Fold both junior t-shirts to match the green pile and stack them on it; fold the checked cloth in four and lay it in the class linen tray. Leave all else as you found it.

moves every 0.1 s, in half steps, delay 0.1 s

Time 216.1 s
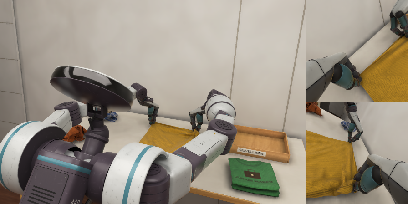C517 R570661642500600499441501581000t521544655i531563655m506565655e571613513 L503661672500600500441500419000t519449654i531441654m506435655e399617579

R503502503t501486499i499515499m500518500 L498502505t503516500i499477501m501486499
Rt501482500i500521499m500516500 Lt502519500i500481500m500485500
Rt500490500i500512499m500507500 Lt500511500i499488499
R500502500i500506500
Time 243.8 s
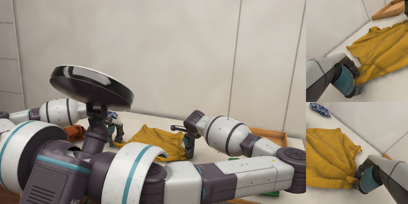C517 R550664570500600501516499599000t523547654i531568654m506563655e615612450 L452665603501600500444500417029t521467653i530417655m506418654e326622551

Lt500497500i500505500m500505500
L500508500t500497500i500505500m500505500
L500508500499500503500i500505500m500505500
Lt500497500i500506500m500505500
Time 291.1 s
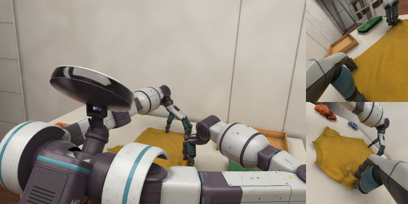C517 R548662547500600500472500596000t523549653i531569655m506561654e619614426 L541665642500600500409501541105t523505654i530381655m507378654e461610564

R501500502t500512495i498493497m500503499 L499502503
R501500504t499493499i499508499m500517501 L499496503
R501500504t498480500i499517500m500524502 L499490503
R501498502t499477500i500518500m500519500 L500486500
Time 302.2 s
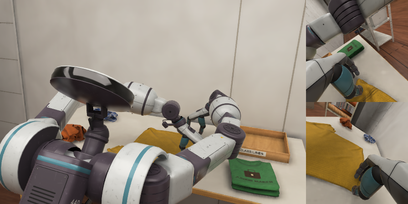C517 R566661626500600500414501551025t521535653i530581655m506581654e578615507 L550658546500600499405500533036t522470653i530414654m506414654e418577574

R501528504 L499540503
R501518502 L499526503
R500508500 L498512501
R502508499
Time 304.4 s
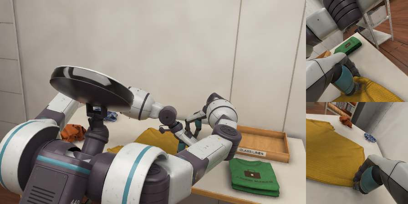C517 R563665628500600500414500551000t522546654i529565655m506565655e575617509 L547665547500600500405500533009t522458652i530428655m506429655e415581575

R501508502t500511497i500493498m500498499 Lt500497501i500505500m500505500
Rt501519494i500489496m500495498 Lt499496500i500506500m500506500
Rt502523492i499487494m501493497 Lt499494500i500506500m500506500
Lt499499500i500507499m500506499
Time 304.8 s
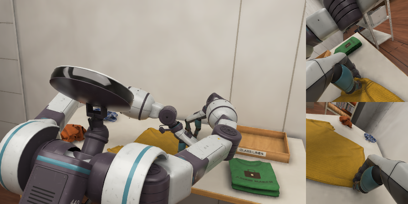C517 R563665629500600500414500550000t521547655i530564655m506563654e575617510 L547665547500600500405500532004t522457654i530432655m506433656e415581575

Ri499486495 Lt500493498i500506498m501504498
L499510503t500485496i499511496m501507497
Lt501478494i499514495m501509496
Lt501478493
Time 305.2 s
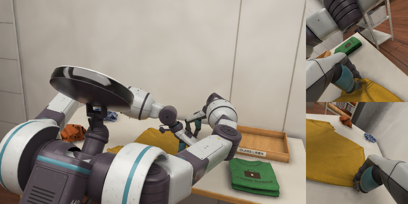C517 R563665629500600500414500550000t521548654i530563655m506562654e575617509 L547664547500600500405500532001t522457654i530435656m506435656e415581575

Li499515494m501509495
Lt501478493i499515494m501509495
hold
hold
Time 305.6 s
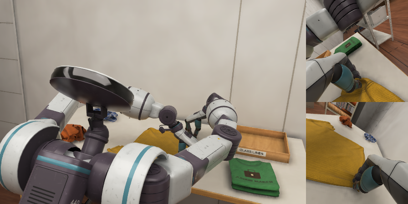C517 R563665629500600500414500550000t521547654i530563655m506562654e575617510 L547664547500600500405500532000t522456654i530434656m506436656e415581575

R500502500 L498502501499500498500
R498498501 L494496502499500496500
R497492503499500498500 L491484504498500494500
R495486504499498496500 L487474505499500492500
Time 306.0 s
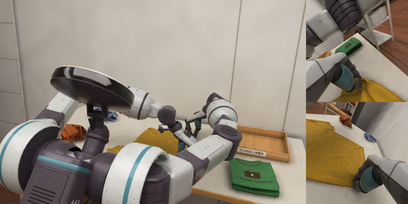C517 R563665629500600500414501551000t521548654i530563655m506562654e576617509 L546664548501600499405501532000t522456654i530434656m506436656e414582575

R493484503497498497500 L483468507498500490500
R492486501496500495500 L480468508496500489500e456506503
R493488503498502494500 L476472510495500487500e446512505
R491486504498502494500 L471474509495500487500e441516504
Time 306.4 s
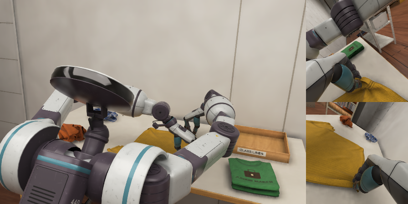C517 R562662629504600498413505550000t521548654i530563655m506562654e573615511 L543657549509600497406509532000t522455654i530434656m506436656e406582576

R491488504495502493500 L468476511494502485500e437522504
R488488503495500493500 L466478512494502485500e434528503
R486494503495502493500 L464486512494500485500
R489494504498502494500 L465490514494500485500
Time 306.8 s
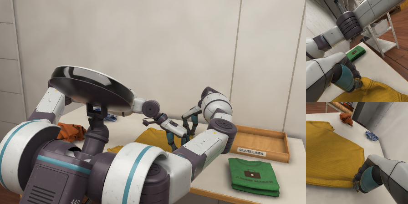C517 R560659630508600495414510550000t521548654i530563655m506562654e571612513 L536651551520598494408521532000t523455654i530434656m506436656e392587577

R489502504498502494500 L463500510492500486500
R487502505496502495500 L465504514494500485500
R485502506495504493500 L462508513495500487500
R485504506497504493500 L460510514495500487500e441548492
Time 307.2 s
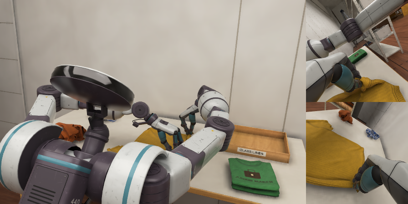C517 R557659631512599492416515552000t521548654i530563655m506562654e569610514 L528651554531595490411532531000t523455654i531434656m506436656e379596576

R486504503498504494500 L464512512494500485500e444550490
R488506503496502495500 L466516512495502487500e448554489
R489506504496502495500 L468518513496502489500
R489508504496502495500 L470522512496500489500
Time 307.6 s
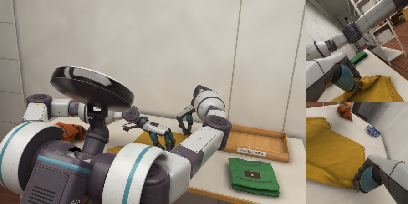C517 R554660631517598489418520553000t521548654i530563655m506562654e567610516 L521654556540591487414542530000t523455654i531434656m506436656e367607574

R491512504499502496500 L474526510494500490500
R491512504499502496500 L480526508494500491500
R494510502 L485522506498500494500
R496506501499500498500 L489516504499500496500
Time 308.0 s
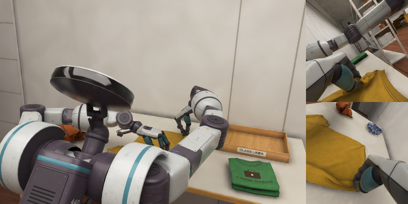C517 R552662632519597487419523554000t521548654i530563655m506562654e565610517 L516659558546587484418549528000t523455654i531434656m506436656e359618571

R498504501 L494508502
hold
hold
hold
R496498501
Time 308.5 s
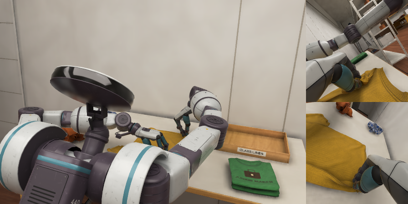C517 R552663632520597487419524554000t521548654i530563655m506562654e564610518 L515660558547587483418550528000t523455654i531434656m506436656e357621570

R493496503 L498498501
R491496506
R491498506 L498498501
R493498503 L498498501
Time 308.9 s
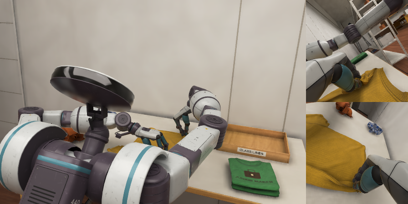C517 R551662633520597487419524554000t521548654i530563655m506562654e563610518 L515660559547587484418550528000t523455654i531434656m506436656e357621570

hold
hold
hold
hold
R498500501t502518494i499490496m500497498 L500498500501500504500t500482494i499513495m500506496
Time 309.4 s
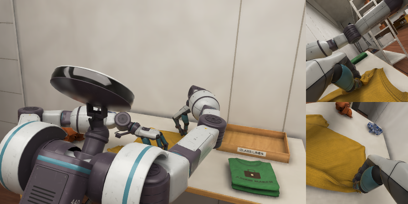C517 R550662633520597487419524554000t521548654i530563655m506562654e563610519 L514660559547587483418550528000t523455654i531434656m506436656e356621570

R496500501501500502500t501505497i499502499m500507500 L498494501503500507500t500495497i499499499m500495498
R494498502t500490499i500515501m500514500 L498492501503500507500t499509499i499491498m500486500e509466505
R496498501501502504500t501485499i500519500m500520501 L498492501503500507500t499515499i499482499m501483499
R494498502t501483500i500521499m500516501 L498494501504500509500t499517500i500481499m500482500
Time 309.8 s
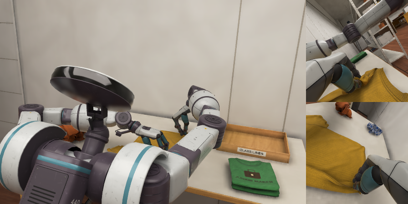C517 R549662634519597487419523554000t520547653i530565656m506568654e562610519 L514659559544589485416546529004t522455653i530431655m506431655e357617570

R496500501501500502500t500491500i500512498 L498494501504500509500t500510500i500487500m500489499
R496500500i500504500 L498494501502500506500t500503500i500496500m500495500
Rt500501500 Li500501500
Lt500499500m500501500
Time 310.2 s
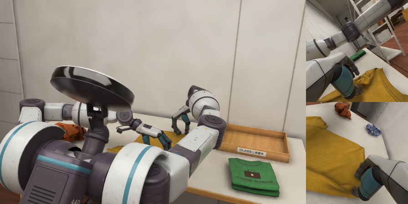C517 R548662634517598488419521555031t521532653i530584654m506583655e563610519 L513658559539591487414541530036t521470653i530413654m506414654e359612571

hold
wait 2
R498500501501500502500 L499500498501500504500
R496500501 L497502499504500509500
R493502503503500503500 L494502502505500513500
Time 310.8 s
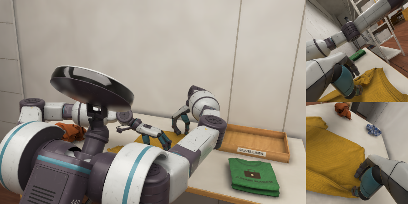C517 R548662634517598488419521555030t521533653i530583655m506584655e563610519 L513658559538592487413540530034t522470653i530415654m506415654e359611571

R489502504505500507500 L490500506507500517500
R485502506506500509500e507502497 L483500507506500521500
R480500510508500510500 L476498510508500525500
R474498510509500511500 L471498514510500524500e508452499
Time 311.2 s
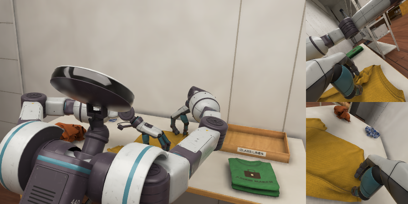C517 R545662635513599491418516555030t521533653i530583655m506584655e564611518 L510658560526596491409528531034t522470653i530415654m506415654e361604572

R468498513510500513500 L467496515510500524500e507450497
R467496513510500513500 L460494518508500525500e500460496
R466492512510500513500 L453488523506500521500e493468492
R477482503506500509500 L457478526503500514500e483476490
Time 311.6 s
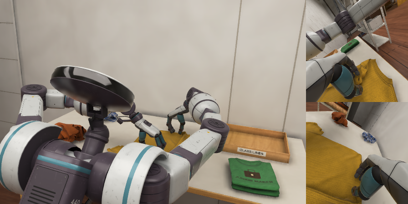C517 R538661638504600498417505556030t521533653i530583655m506584655e565614517 L502658564509600497406509533034t522470653i530415654m506415654e362594571

R491466495 L464466528503500507500
R497454486501500502500 L471458529502500506500
R498450479 L474454532
R501450476 L476456536501500504500
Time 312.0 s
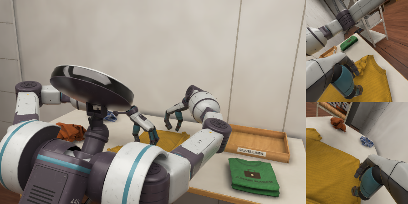C517 R535655637500600500417500556030t521533653i530583655m506584655e567613515 L493651570502600500406502533034t522470653i530415654m506415654e358590569

R503458475 L474464538e488488492
R500466474 L474474538
R502472473 L473484539
R502478473 L471492540
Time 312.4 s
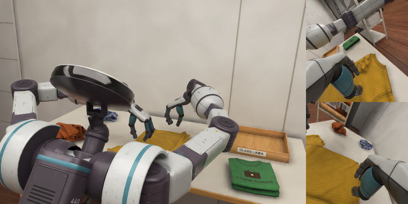C517 R535645632500600500417500556030t521533653i530583655m506584655e573609511 L488643578501600500406500533034t522470653i530415654m506415654e354589567

R505478470 L473492545
R504480466 L475492545
R507480465 L473492545
R508482462e533490469 L472492548e494494496
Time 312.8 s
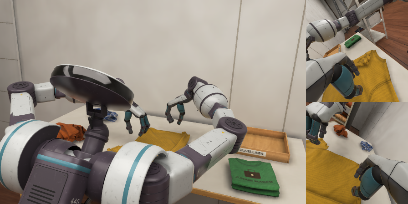C517 R536641625500600500417500556030t521533653i530583655m506584655e579608506 L481641587500600500406500533034t522470653i530415654m506415654e351591566

R508484460 L472494548e494494496
R511484457 L473492550e497502499
R510482455 L474494554e501504502
R511486452 L474496554e501500504
